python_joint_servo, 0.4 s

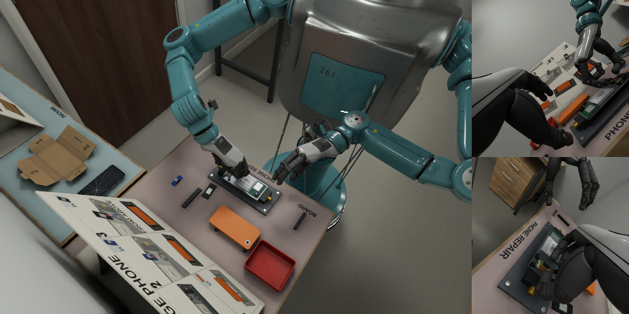R joints 55 49 -53 103 90 -67 -43, 459 -169 30, 0 4 -100, 13 99 4, 13, tips 18 27 107, 18 66 107, 6 44 74. L joints 72 26 -109 130 -28 -84 96, 430 -22 80, 61 -30 -73, -66 32 -68, 72, tips 15 -3 124, 21 -90 125, 4 -90 126. Torso joints 286. Base. Camera 858 45 739, -52 -26 -81, -48 88 2
right.servo_j([0.960, 0.857, -0.928, 1.795, 1.575, -1.172, -0.755])
right.gripper.move(0.013)
right.move_thumb(0.018, 0.027, 0.107)
right.move_index(0.018, 0.066, 0.107)
right.move_middle(0.006, 0.044, 0.074)
left.servo_j([1.264, 0.448, -1.911, 2.262, -0.494, -1.460, 1.674])
left.gripper.move(0.072)
left.move_thumb(0.015, -0.003, 0.124)
left.move_index(0.021, -0.090, 0.125)
left.move_middle(0.004, -0.090, 0.126)
torso.move(0.286)
base.move(0.000, 0.000, 0.000)

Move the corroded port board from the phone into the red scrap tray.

right.servo_j([0.910, 0.858, -0.911, 1.756, 1.622, -1.133, -0.861])
right.gripper.move(0.012)
right.move_thumb(0.018, 0.028, 0.107)
left.servo_j([1.264, 0.449, -1.911, 2.261, -0.493, -1.459, 1.674])
left.move_middle(0.004, -0.091, 0.126)
